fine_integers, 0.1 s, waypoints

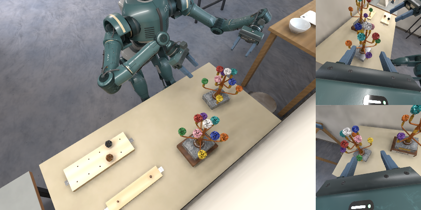R 467 -74 279, 71 33 -62, 42 -91 -1, 70. L 538 208 270, 14 -86 -49, -99 -16 1, 70. Base. Camera 834 -591 945, -42 33 -85, 65 76 -3
46742,-7435,27919,-26041,-5663,-12609,6972,53755,20828,27042,17222,-14571,10053,7000,0,0,0

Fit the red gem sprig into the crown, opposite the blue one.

done
